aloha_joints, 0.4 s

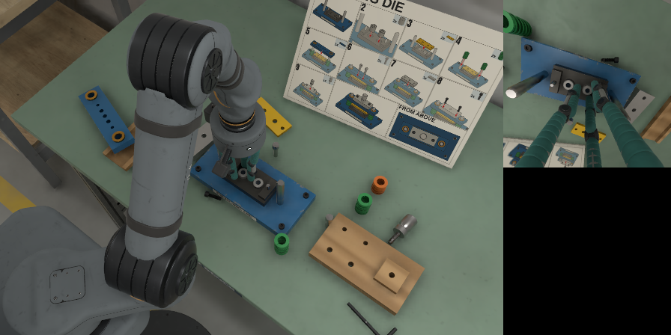R joints 41 -56 29 126 -7 29 -52, 470 -20 55, 0 0 -100, -86 50 0, 26. Torso joints 785. Camera 111 -365 970, 36 32 -88, 61 -79 -4
[0.708, -0.979, 0.506, 2.192, -0.120, 0.515, -0.913, 0.20, 0.785]

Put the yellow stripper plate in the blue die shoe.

[0.697, -0.964, 0.432, 2.178, -0.149, 0.615, -0.941, 0.20, 0.785]
